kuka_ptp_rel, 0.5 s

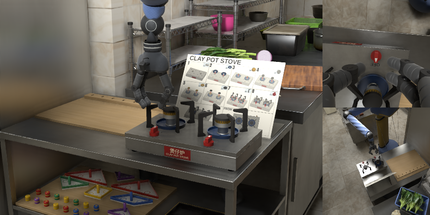R joints 92 112 -109 109 -74 -6 22, 297 -815 972, 0 1 -100, 44 90 1, 38, tips 0 -31 177, 15 29 178, -15 29 178. Torso joints 869. Base. Camera -1323 -909 1450, 96 4 -29, 4 -100 -2

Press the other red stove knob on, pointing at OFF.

PTP_REL {A1 -13.77, A2 4.40, A3 13.07, A4 7.02, A5 1.36, A6 3.26, A7 2.90}
GRIP(79.6)
SET_thumb({thumb_x 0.0, thumb_y -11.4, thumb_z 0.1})
SET_index({index_x 0.0, index_y 11.4, index_z 0.0})
SET_middle({middle_x 0.0, middle_y 11.4, middle_z 0.0})
SET_torso({t1 -1.1})
SET_base({forward 0.0, left 0.0, turn_left 0.05})
